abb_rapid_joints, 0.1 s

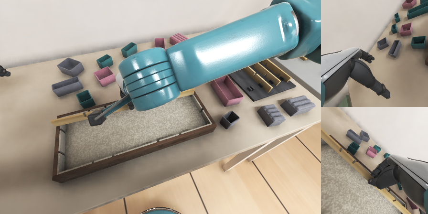R joints 117 8 -99 118 -126 77 -84, 452 83 69, 6 7 -100, 92 38 8, 0, tips 16 39 124, 20 53 125, 5 53 125. L joints 15 71 29 125 72 -91 24, 456 427 126, 0 0 -100, -100 0 0, 96, tips 15 12 123, 21 -106 124, 4 -106 125. Torso joints 173. Base. Head 0 54. Camera 203 0 395, 59 0 -81, 0 -100 0
T_ROB_R: MoveAbsJ [116.5,8.0,-98.7,118.0,-125.9,76.6,-83.8], vmax, fine, tool0;
T_ROB_R: g_MoveTo 0.0;
T_ROB_R: Set_thumb [15.6,38.9,124.1];
T_ROB_R: Set_index [19.8,53.4,125.4];
T_ROB_R: Set_middle [4.7,53.1,125.2];
T_ROB_L: MoveAbsJ [15.3,70.7,29.0,124.6,72.2,-91.2,23.8], vmax, fine, tool0;
T_ROB_L: g_MoveTo 96.0;
T_ROB_L: Set_thumb [15.2,12.0,123.1];
T_ROB_L: Set_index [21.2,-105.7,124.2];
T_ROB_L: Set_middle [4.1,-106.2,125.3];
Set_torso [172.7];
Set_base [0.0,0.0,0.0];
Set_head [0.0,53.9];

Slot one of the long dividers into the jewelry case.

T_ROB_R: MoveAbsJ [116.1,8.3,-99.1,118.2,-126.7,75.8,-84.0], vmax, fine, tool0;
T_ROB_R: g_MoveTo 0.3;
T_ROB_R: Set_thumb [17.1,57.8,116.3];
T_ROB_R: Set_index [19.6,39.7,119.5];
T_ROB_R: Set_middle [4.9,47.1,121.9];
Set_base [0.0,-0.1,0.0];
